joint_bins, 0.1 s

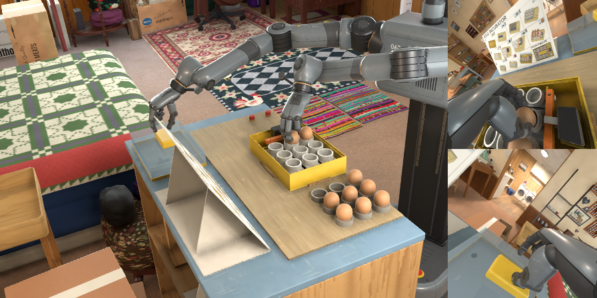R joints 62 72 -68 60 73 -37 30, 735 -572 902, 17 -5 -98, 93 -31 18, 22, tips 16 20 123, 26 72 125, 6 44 75, -13 40 67. L joints 105 4 -91 89 70 -90 127, 467 -221 883, -1 -1 -100, -94 -33 1, 33, tips 17 -21 123, 26 -69 125, 6 -71 125, -14 -42 56. Torso joints 559. Base. Camera 1539 758 1704, -54 -67 -51, -74 66 -9

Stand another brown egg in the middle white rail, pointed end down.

128 128 128 128 128 128 128 58 128 128 128 128 128 128 128 128 128 128 128 128 128 128 127 127 128 130 127 47 127 130 129 128 126 128 128 127 129 128 128 128 128 128 128 128
